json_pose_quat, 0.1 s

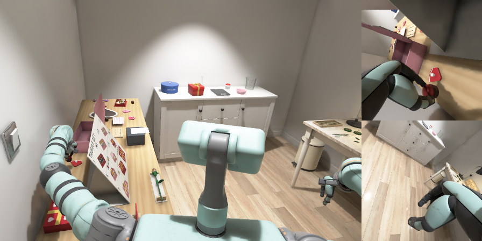R 333 -441 1022, 0 0 -100, 95 -30 0, 16, tips 13 20 104, 13 59 105, 5 37 62. L 659 609 904, -1 32 -95, -99 11 5, 12, tips 13 -21 105, 13 -55 106, 5 -37 57. Base. Camera -287 91 1565, 91 -2 -41, 1 -100 7
{"right": {"position": [0.333, -0.441, 1.022], "rotation": [0.002, -0.805, -0.593, 0.000], "gripper": 0.016, "thumb": [0.013, 0.020, 0.104], "index": [0.013, 0.059, 0.105], "middle": [0.005, 0.037, 0.062]}, "left": {"position": [0.659, 0.609, 0.904], "rotation": [0.104, -0.656, 0.737, 0.127], "gripper": 0.012, "thumb": [0.013, -0.021, 0.105], "index": [0.013, -0.055, 0.106], "middle": [0.005, -0.037, 0.057]}, "base": [0.000, 0.000, 0.000]}

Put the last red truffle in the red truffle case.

{"right": {"rotation": [0.002, -0.805, -0.593, -0.001], "thumb": [0.013, 0.019, 0.105], "middle": [0.005, 0.037, 0.063]}, "left": {"position": [0.652, 0.602, 0.942], "rotation": [0.078, -0.642, 0.751, 0.133], "gripper": 0.000, "thumb": [0.013, -0.028, 0.103], "index": [0.014, -0.049, 0.104]}}
